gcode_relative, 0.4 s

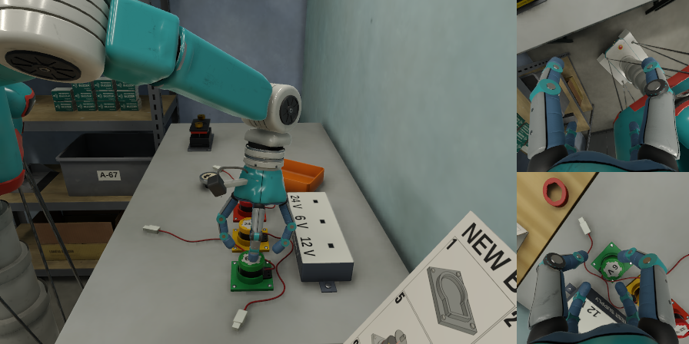R 427 -514 82, -19 -13 -97, 49 85 -21, 59, tips 0 -36 123, 36 0 123, 0 36 123, -36 0 123. L 277 87 254, 0 0 -100, 0 -100 0, 126, tips 0 73 123, 73 0 123, 0 -73 123, -73 0 123. Base. Camera 194 -931 441, 45 78 -44, 87 -49 1

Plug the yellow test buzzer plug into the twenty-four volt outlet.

T1 G91 G1 X-7.2 Y-17.5 Z-1.9 A-17.1 B6.8 C-19.4 S58.8
